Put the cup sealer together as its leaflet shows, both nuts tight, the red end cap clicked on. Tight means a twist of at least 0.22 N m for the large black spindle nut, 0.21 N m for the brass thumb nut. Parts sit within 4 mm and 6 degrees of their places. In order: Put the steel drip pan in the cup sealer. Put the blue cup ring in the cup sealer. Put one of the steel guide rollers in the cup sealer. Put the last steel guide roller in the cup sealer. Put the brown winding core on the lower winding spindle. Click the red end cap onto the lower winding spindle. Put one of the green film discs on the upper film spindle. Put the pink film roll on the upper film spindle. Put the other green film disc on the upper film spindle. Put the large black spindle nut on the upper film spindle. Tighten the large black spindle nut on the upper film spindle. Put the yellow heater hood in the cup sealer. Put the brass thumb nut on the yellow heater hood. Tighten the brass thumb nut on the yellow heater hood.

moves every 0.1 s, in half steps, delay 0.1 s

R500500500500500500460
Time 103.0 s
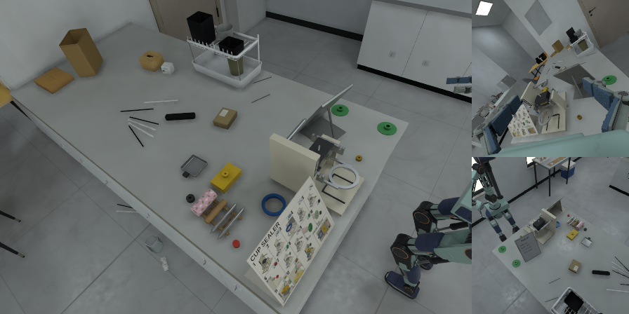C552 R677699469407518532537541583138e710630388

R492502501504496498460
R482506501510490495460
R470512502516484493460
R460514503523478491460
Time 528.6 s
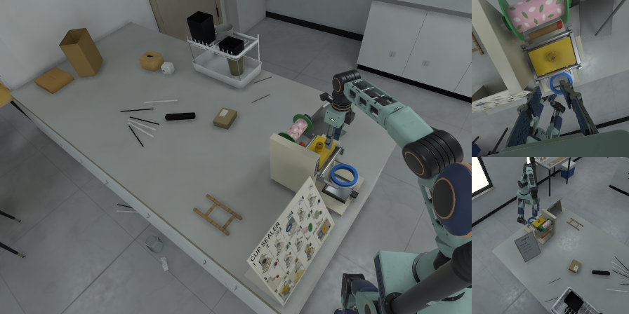C552 R564724430500600500569500573048e590646350

R528464442
R521474457
R511486477
hold
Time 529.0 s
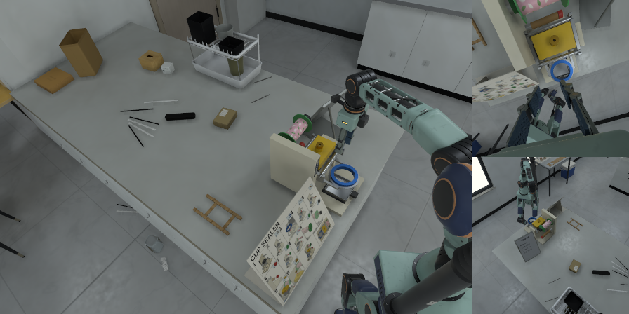C552 R570716419500600500569500573048e599638338

hold
R500500500
hold
hold
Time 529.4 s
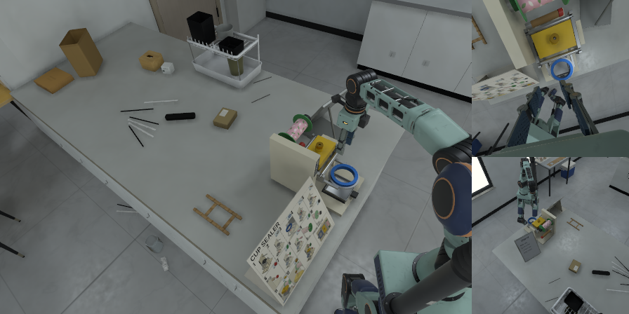C552 R570716419500600499569501573048e599637337

hold
hold
hold
hold
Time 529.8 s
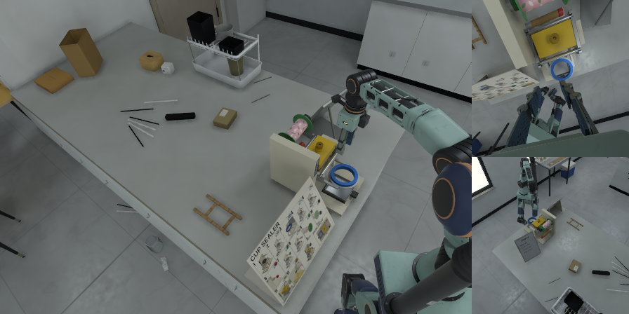C552 R570716419500600499569501573048e599637337

hold
hold
hold
hold
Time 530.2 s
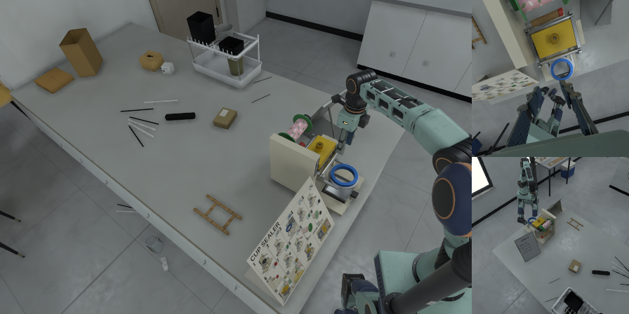C552 R570716419500600499569501573048e599637337

done
